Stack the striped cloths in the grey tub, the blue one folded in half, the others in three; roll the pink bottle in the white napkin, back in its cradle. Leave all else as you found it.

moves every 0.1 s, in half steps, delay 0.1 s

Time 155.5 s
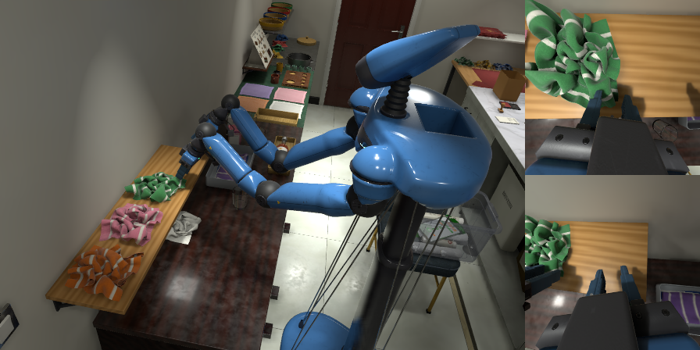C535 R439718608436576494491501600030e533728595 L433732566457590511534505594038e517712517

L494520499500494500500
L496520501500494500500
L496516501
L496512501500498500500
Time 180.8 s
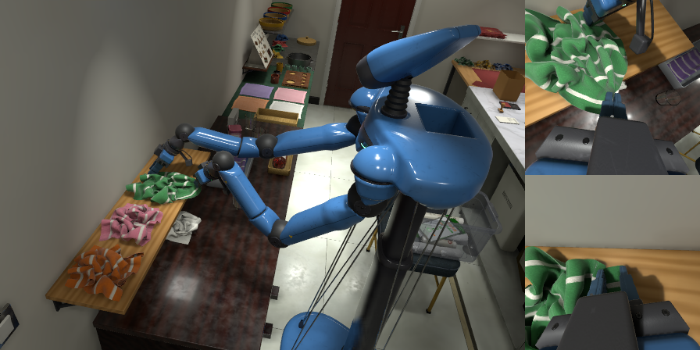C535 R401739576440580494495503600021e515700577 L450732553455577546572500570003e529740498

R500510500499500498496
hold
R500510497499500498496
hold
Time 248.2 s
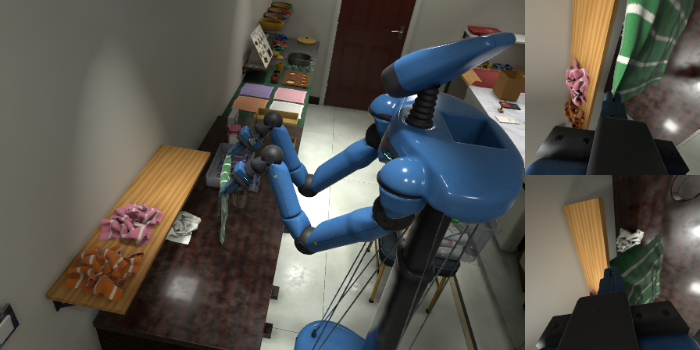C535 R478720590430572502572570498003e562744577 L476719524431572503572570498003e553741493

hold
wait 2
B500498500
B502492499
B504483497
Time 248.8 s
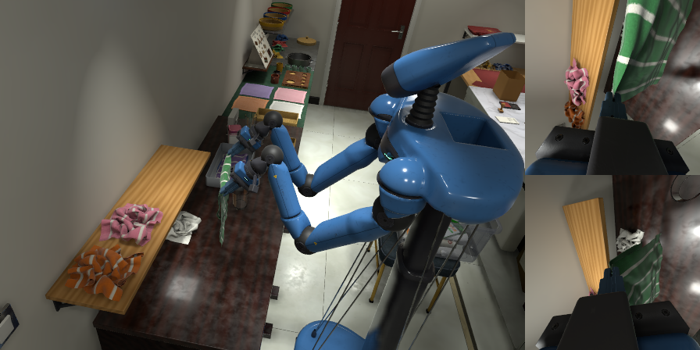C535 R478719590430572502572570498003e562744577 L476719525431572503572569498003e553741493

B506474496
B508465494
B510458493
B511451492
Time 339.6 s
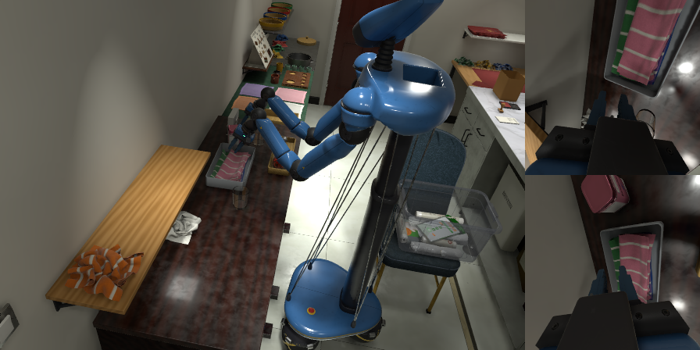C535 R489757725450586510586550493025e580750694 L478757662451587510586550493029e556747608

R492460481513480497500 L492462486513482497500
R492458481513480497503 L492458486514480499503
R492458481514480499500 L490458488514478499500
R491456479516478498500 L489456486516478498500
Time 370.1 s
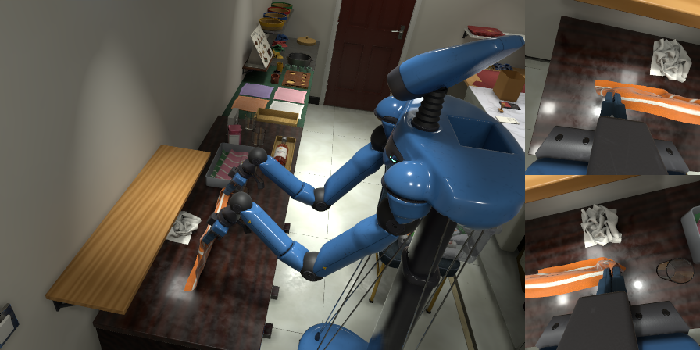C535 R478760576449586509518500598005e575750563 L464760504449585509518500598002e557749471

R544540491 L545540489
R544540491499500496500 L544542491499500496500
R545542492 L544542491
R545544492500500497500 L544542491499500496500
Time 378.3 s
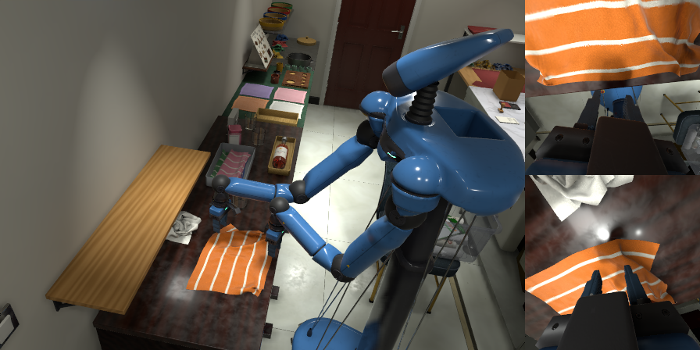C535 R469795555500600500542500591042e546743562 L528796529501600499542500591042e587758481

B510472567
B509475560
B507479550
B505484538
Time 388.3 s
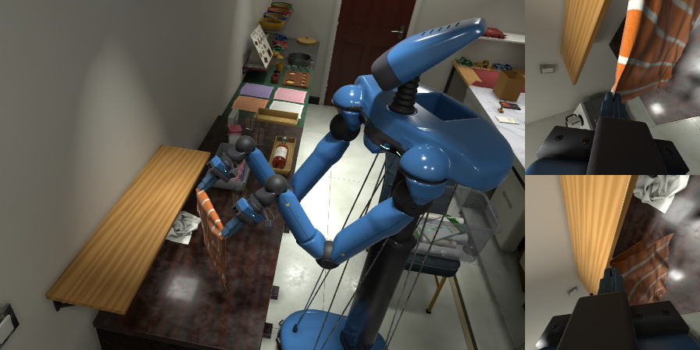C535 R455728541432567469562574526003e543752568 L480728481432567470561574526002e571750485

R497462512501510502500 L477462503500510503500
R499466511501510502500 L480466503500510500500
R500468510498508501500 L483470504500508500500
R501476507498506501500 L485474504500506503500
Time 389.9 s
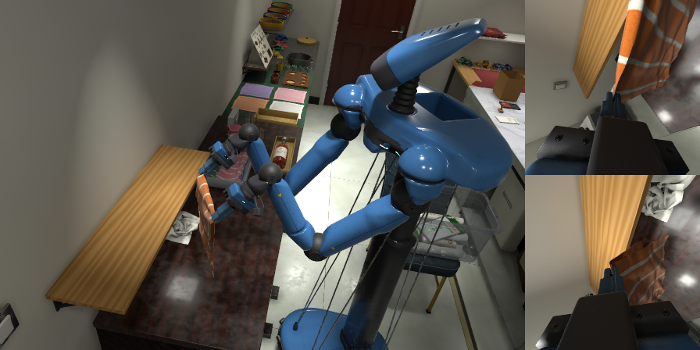C535 R455717554427566480563575518003e537747574 L472717490427566481563575518002e560743493

B488462462
B487457457
B486456455
B486457455
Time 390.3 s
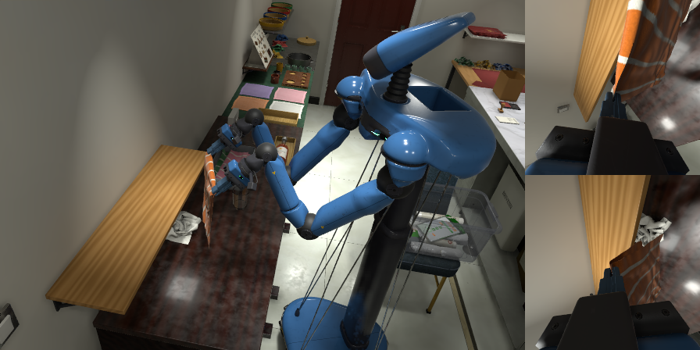C535 R460717597425566489565575509003e543747604 L468716532425566489565575509002e556743520

B487460458
B489464463
L502500493500500500500 B491471469
B493479477
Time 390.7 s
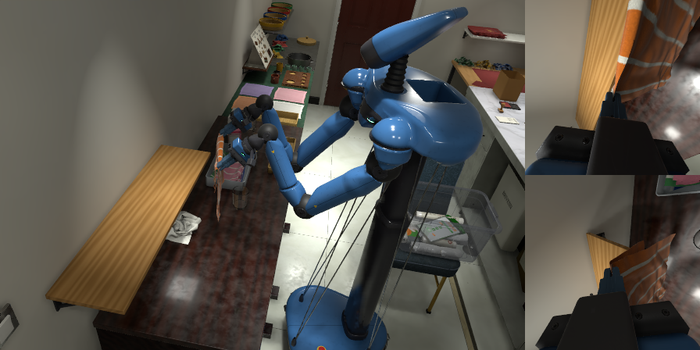C535 R469717632425566497566576501003e553747629 L471716567424565498565576501002e556743545

B496488486
B499494494
B501491491
B502480480
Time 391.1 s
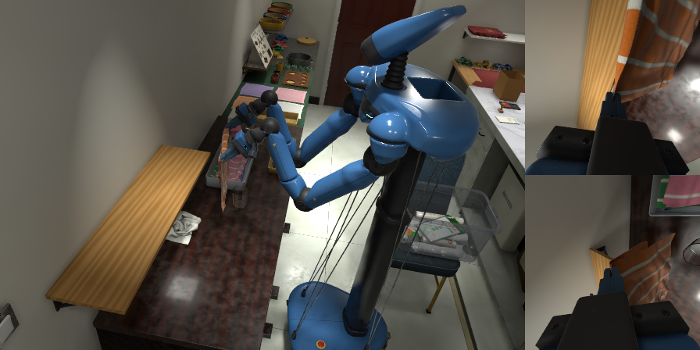C535 R472717640424566500566576499003e556747635 L472716575424566500566576499002e556743550

B502467468
L502498524 B501457459
B501451452
B501448450
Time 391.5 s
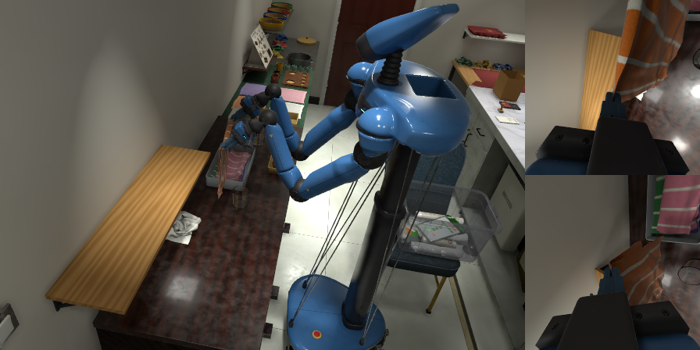C535 R479717669425566508565575493003e561747653 L471717604425566508565575493002e554743569

B501449450
B500454454
B500462461
B501471470
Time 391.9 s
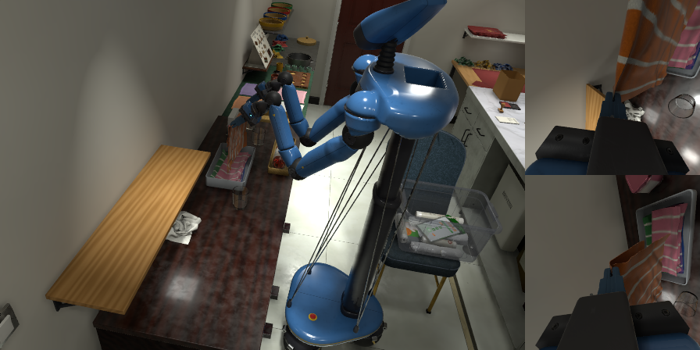C535 R497717718427566519563575482003e577747690 L480716655427566519563575482002e555742609

B501481480
hold
hold
hold
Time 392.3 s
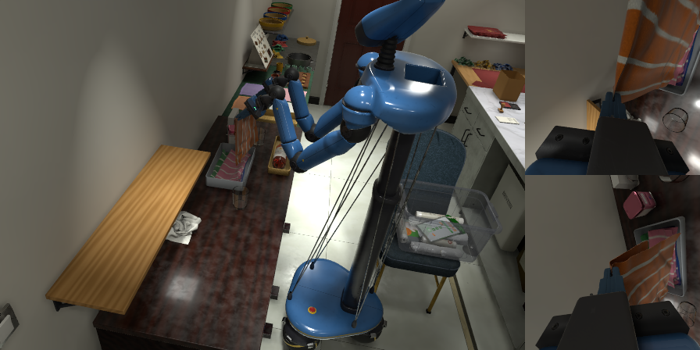C535 R503717728428566522562575480003e581747697 L483716666428566522562575479002e556742617

hold
hold
hold
hold
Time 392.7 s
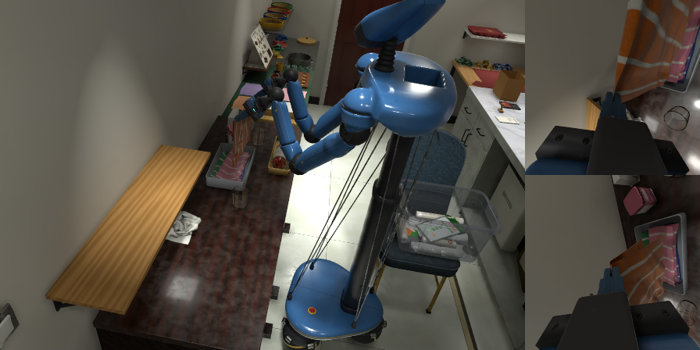C535 R502716725428566523563575480003e581747696 L482716663428566523563575480002e556742616

hold
hold
hold
hold
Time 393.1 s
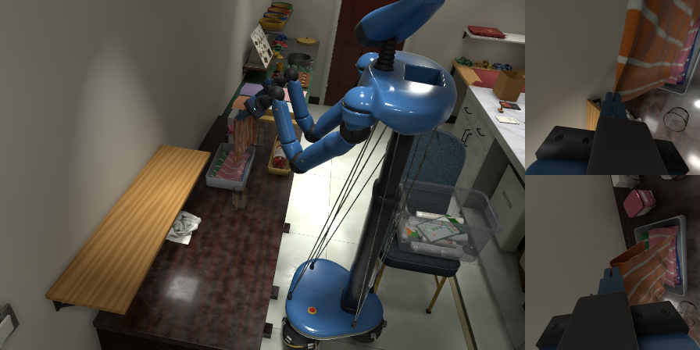C535 R502717726428566522563575480003e581747697 L482716664428566522562575480002e556742616

hold
hold
hold
hold
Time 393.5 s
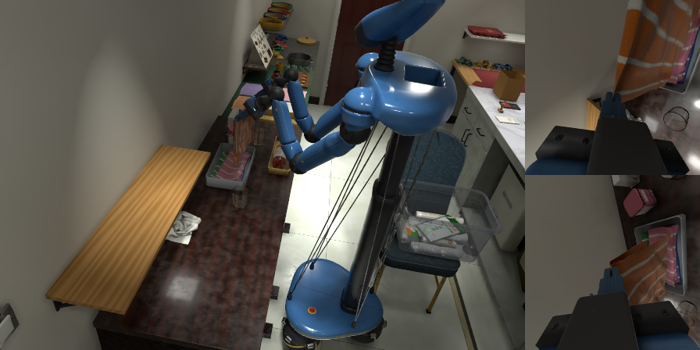C535 R502717726428566522563575480003e581747697 L482716664428566522562575480002e556742616

hold
hold
hold
hold
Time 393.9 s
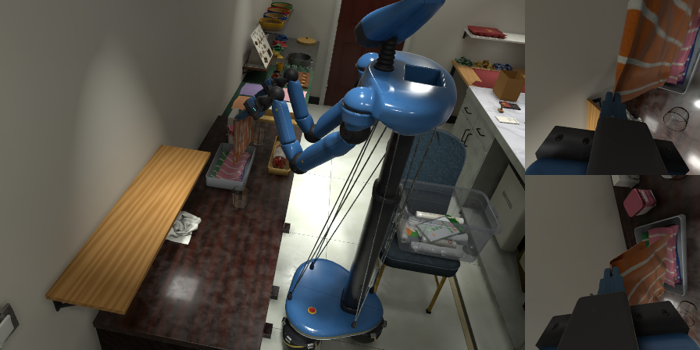C535 R502717726428566522563575480003e581747697 L482716664428566522563575480002e556742616

hold
hold
hold
hold
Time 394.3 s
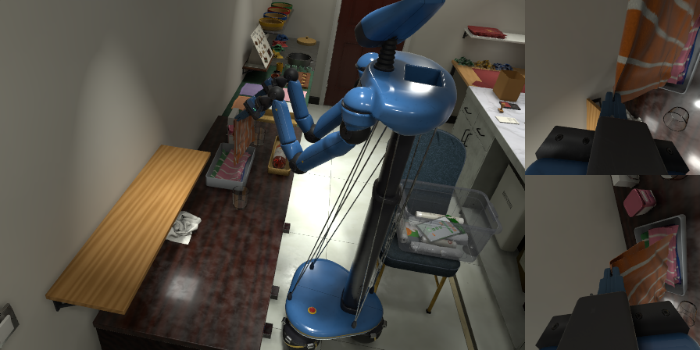C535 R502717726428566522563575480003e581747697 L482716664428566522562575480002e556742616

hold
hold
hold
hold
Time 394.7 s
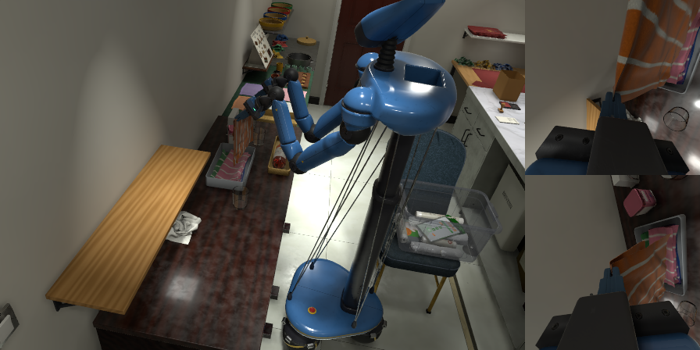C535 R502717726428566522563575480003e581747697 L482716664428566522562575480002e556742616

hold
hold
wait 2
R490500500 L493502501
R478502505499498498500 L484504502499498498500
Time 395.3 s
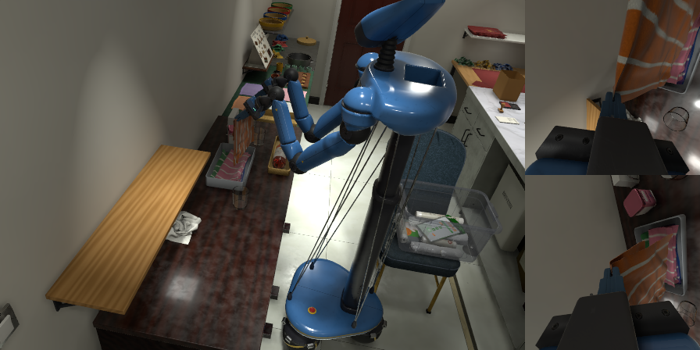C535 R502717726428566522563575480003e580747697 L482716664428566522562575480002e556742616

R469504507499496496500 L477504503500496497500
R464506506500496497500 L473504504500496497500
R461506506500496497500 L470504504499496496500
R457504507499496496500 L470504504499496496500
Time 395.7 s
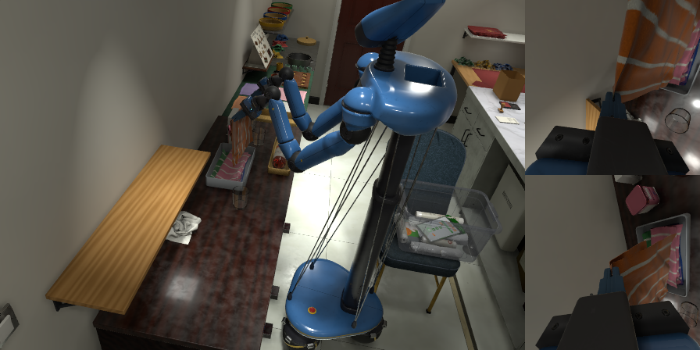C535 R496718727429567521564574481003e578745698 L477717665429567521564574481002e554741617

R457504507499494496500 L467506503500496497500
R455504508500494497500 L465506505499494498500
R455506508500496497500 L465506505498494497500
R455506508498496497500 L467506506499496496500
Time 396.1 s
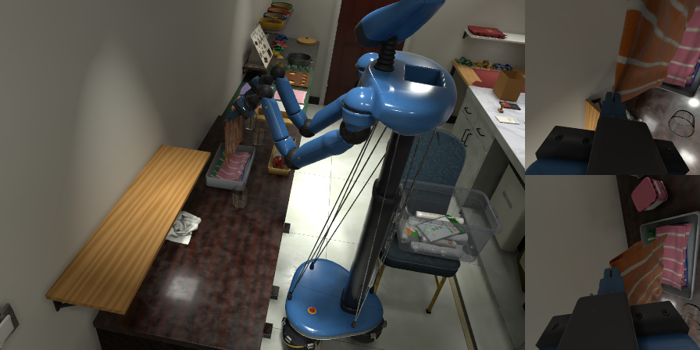C535 R486719729430570517568572484003e573741699 L470719666430569517567572483002e550737618

R458506508498496497500 L468508505499496496500
R461508508499496496500 L470508504499496496500
R464508506499496496500 L474510503499496496500
R468508505500496497500 L477510503499498496500
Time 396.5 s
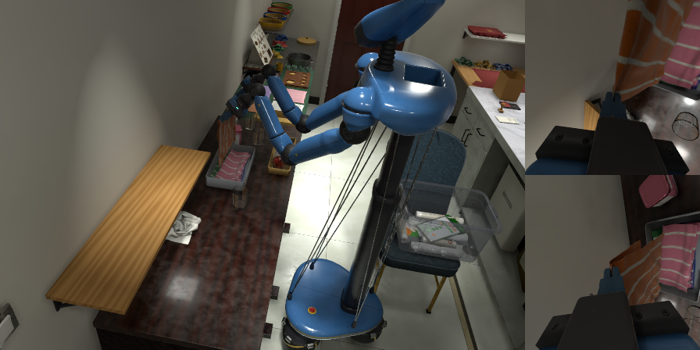C535 R476721731432572515570569485003e568736701 L462721667432572514570570485002e545733619

R477510503500498497500 L481510502499498496500
R481510502499498496500 L486510501499498496500
R487512503499498496500 L490512500499498496500
R491516502499498496500 L493518501499498496500
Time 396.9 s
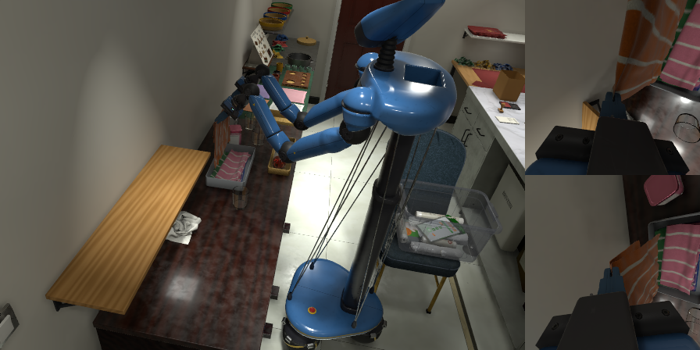C535 R470723731434574513573567486003e565732701 L458723667434574512573567486002e543731619

R491522502499500496500 L494522502499500496500
R491526502499500496500 L494526502501500494500
R493528501499500496500 L496530501501500494500
R494530499499500496500 L497532500499500496500
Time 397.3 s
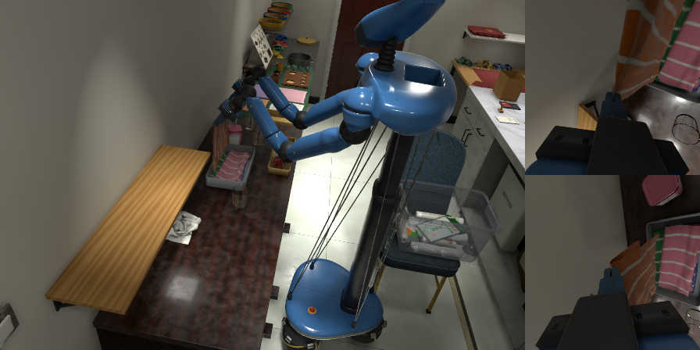C535 R468728732437577512575564486003e564732701 L456728668437577512575564486002e542730619

R497532500499500496500 L497532500499500496500
R500532500 L500530500
R509534498500500497500 L509532498500500497500
R517534496500500497500 L517534496
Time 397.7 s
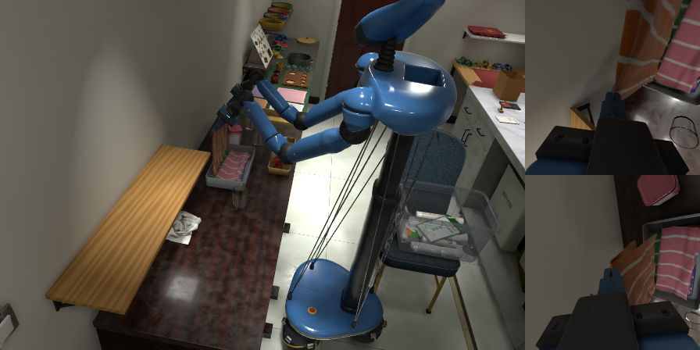C535 R467735732439578511577562486003e565733701 L455735668439579511577562486002e543732617

R526532494500500497500 L525534496499500498500
R533534494 L532534495498500497500
R535536493499500498500 L535536493
R535538493498500497500 L537538491500500497500
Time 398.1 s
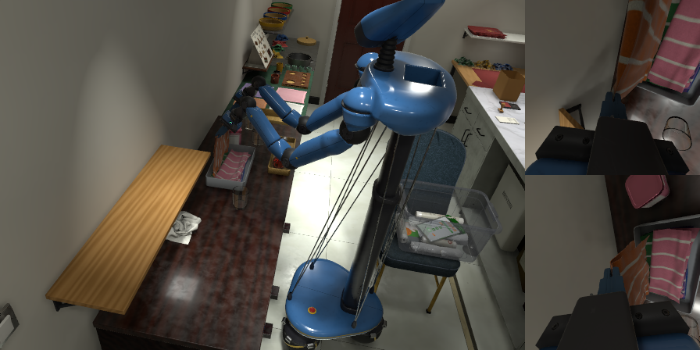C535 R473744731441580511578560486003e572740698 L461744667441580511579560486002e549739614

R536540494499500496500 L538538493499500496500
R538540493 L539540492
R539540492499500496500 L539540492499500496500
R539538492 L539538492
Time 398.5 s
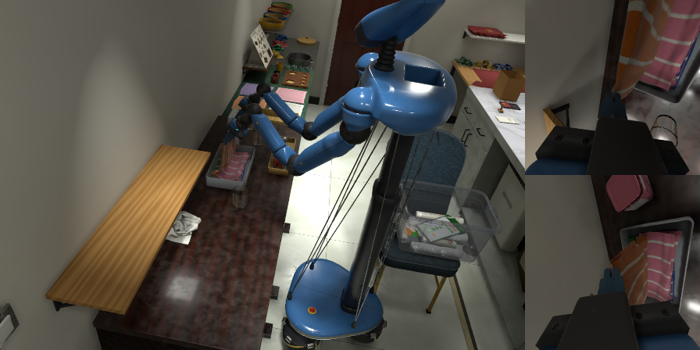C535 R480752730442581511580559486003e577745697 L469752665442581510580559486002e554744612

R539538492499500496500 L539538492499500496500
R539540492 L538540493
R538540493499500496500 L538540493499500496500
R538540493499500496500 L539540492499500496500
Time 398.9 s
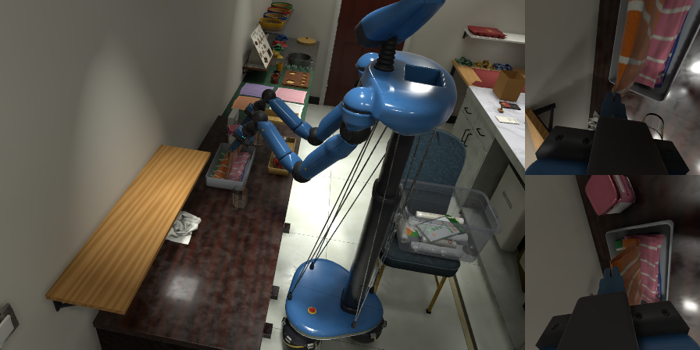C535 R489761728444583510581556485003e585751694 L477761664444583510581556485002e560749608

R538538493499500496500 L537538491499500496500
R535536493499500496500 L533536494499500496500
R528528493 L529528495
R520520497500500497500 L522520495500500497500
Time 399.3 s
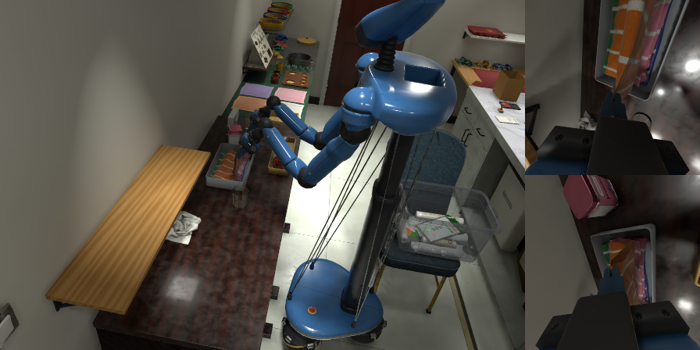C535 R497770726447584510583554485003e595756691 L486770662447584510583554485002e567754603

R512510498 L510512497
hold
hold
hold
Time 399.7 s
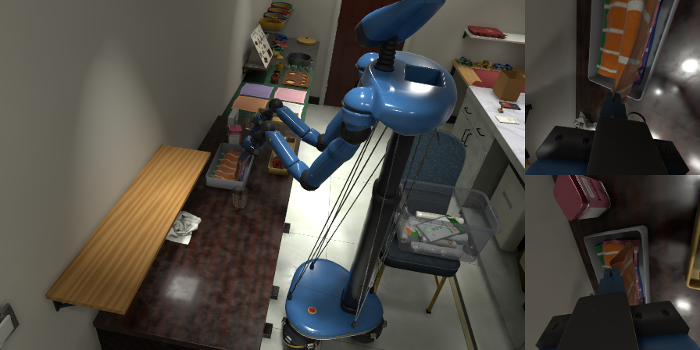C535 R500772726448585510584553485003e596757690 L488773662448585510584553485002e568755602

hold
hold
R503500500 L503498500
R504500502
hold
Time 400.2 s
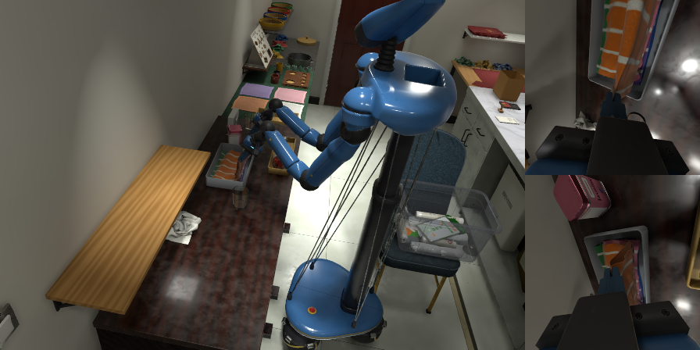C535 R500772726448585510584553485003e596757690 L488772662448585510584553485002e568755602

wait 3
R500498500
hold
R493502501 L494502502
R485506504499500498500 L485506504499500498500
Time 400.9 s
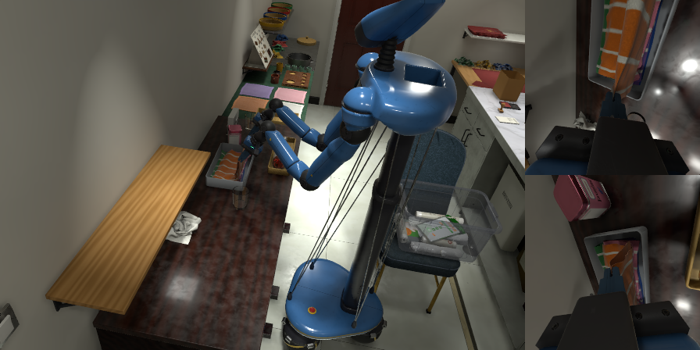C535 R500772726448585510584553485003e596757690 L488772662448585510584553485002e568755602

R479508506498500497500 L479508506498500497500
R477510506498500494500 L477510506498500494500
R475514504498500494500 L474514506498500494500
R474518503499500496500 L474516506499500496500
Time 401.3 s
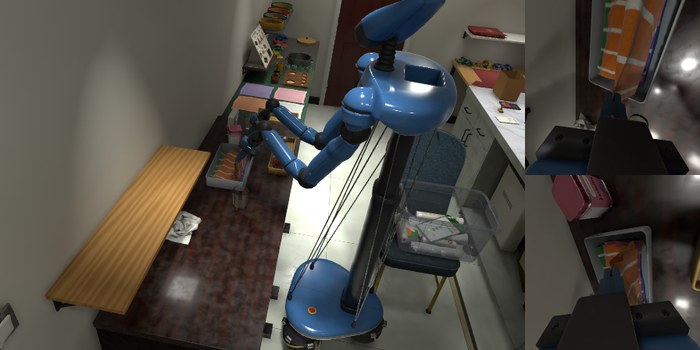C535 R496774727450586509585551485003e592755692 L484774663450586509585551485002e565753604

R473522504501502494500 L475522504501500494500
R475526504499502493500 L473526504499500493500
R473528504498500494500 L473528504499502493500
R473530504498500494500 L471530505499502493500
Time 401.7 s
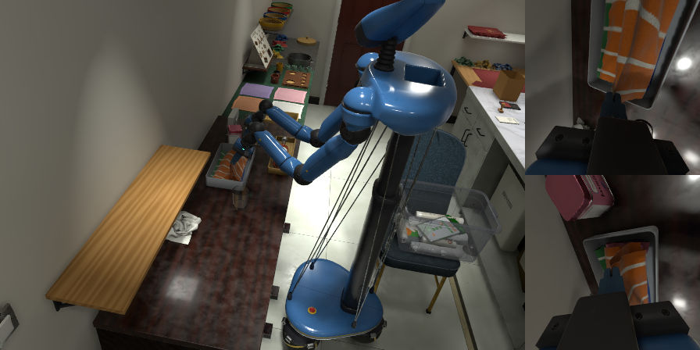C535 R490779728454589509587546484003e586752693 L478779664454589508587546484002e560750606

R473530504499500493500 L471530505499500493500
R474528506499500493500 L474528506498500494500
R474526506499500493500 L474528503499500493500
R475526504499500493500 L474526503499500493500
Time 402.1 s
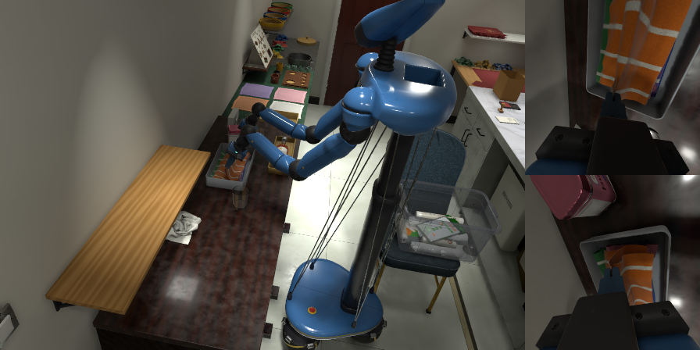C535 R483786729459591507589541483003e580747695 L472786665459591507589542483002e555746609

R474526503498500491500 L473526504498500491500
R473528504498502491500 L471528505498500491500
R471528505498502491500 L471526505498500491500
R473526504499500493500 L474526506498502491500
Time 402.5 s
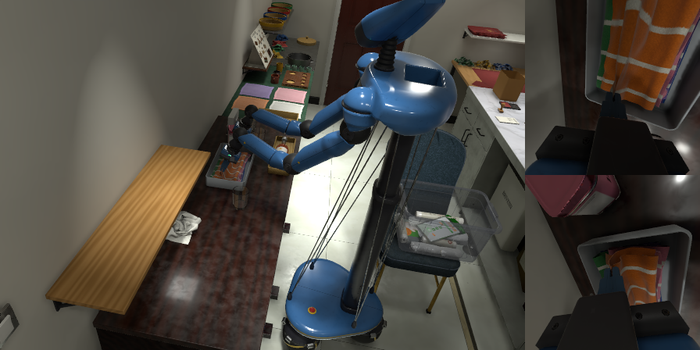C535 R477792730465594507592535482003e572741697 L465792666465593506592536483002e548740612

R475522504498500494500 L477524506499502493500
R480520503498500494500 L480522503499500493500
R483516504499500496500 L481516502
R487514503499500496500 L486512501499500496500
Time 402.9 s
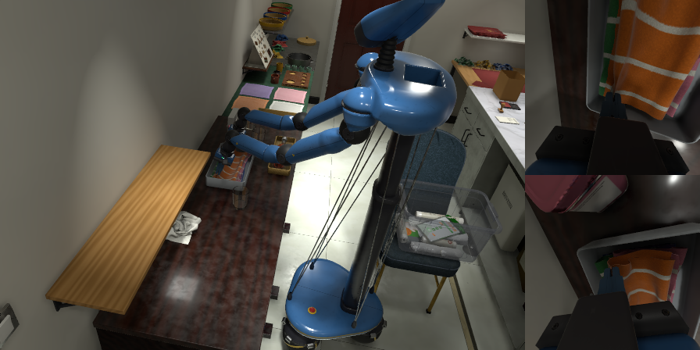C535 R472798731471595505594530482003e563731700 L460798667471596505594530482002e540730616

L493506501
L498500501
R502500499
hold
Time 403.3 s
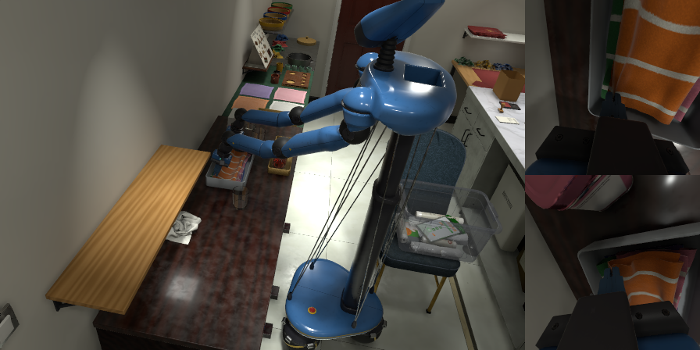C535 R470800731473596505594528482003e559726701 L457800667473596505594528482002e536725618

hold
R503500500502500499521 L502500499500500500522
R503502500
hold
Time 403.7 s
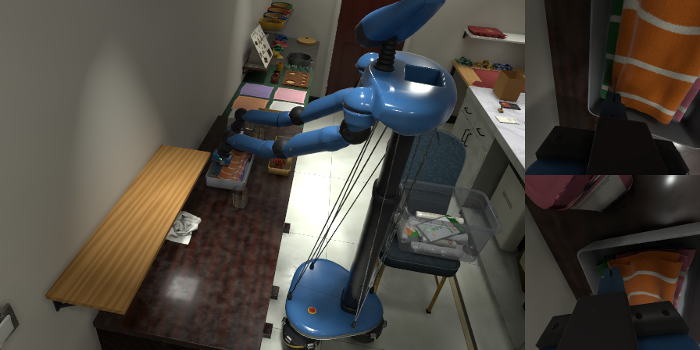C535 R470800731473596505594528482003e559726701 L458800667473596505594528482002e536725618

R500500500 L500500500
hold
R500498500
L500498500
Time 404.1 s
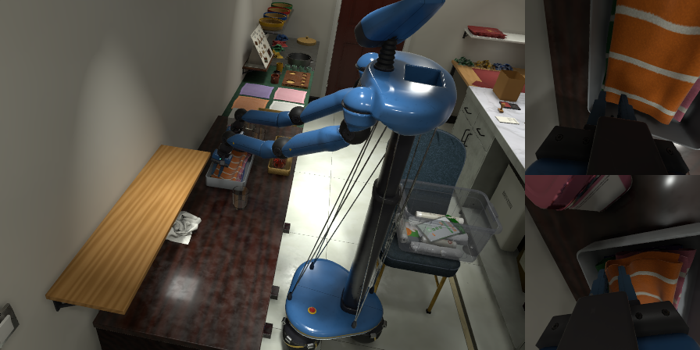C535 R470800731473596506594528482024e559726701 L458800667473596505594528482024e536725618

R498496501 L497496500
R496494501 L494494499
R491490502501500502500 L491490502501500502500
R490486500501500504500 L491486502501500504500
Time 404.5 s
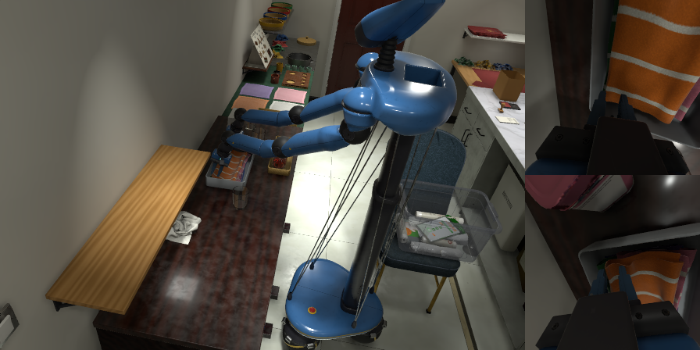C535 R469800732473596506594528482024e558725701 L457799667473596505594528482024e535724618

R491480502501500507500 L493482501502500506500
R496472501501500507500 L497472500501500507500
R502462499501500507500 L502462499502500509500
R506454498502500509500 L507454499502500509500
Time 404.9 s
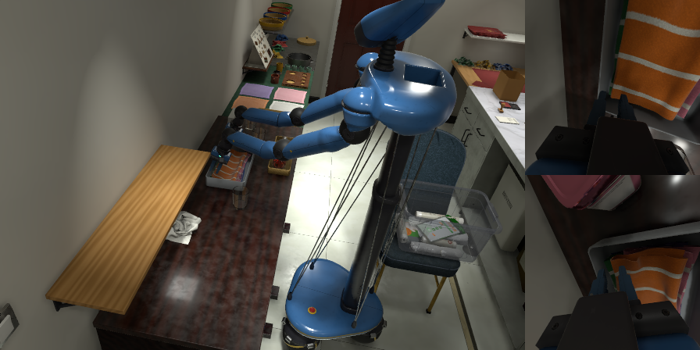C535 R468794732468595506593532482024e560727701 L455794668468595506593533482024e537727617

R510450497503500510500 L512450498502500509500
R518446493503500510500 L516446495502500509500
R525446490502500509500 L522446490502500512500
R536444484500502510500 L533442484502502512500
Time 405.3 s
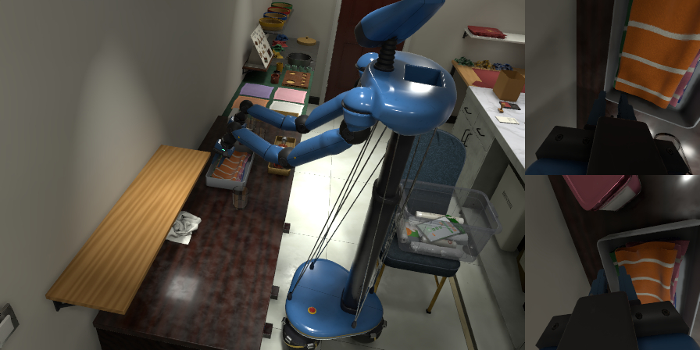C535 R471783731461592508590540483024e567736698 L458783667461592508590540483024e543735614

R545440479502502512500 L542442479502502509500
R549442478503500510500 L547444478502500509500
R547448478502500509500 L547448478502500509500
R539458482501502507500 L539458482501500507500
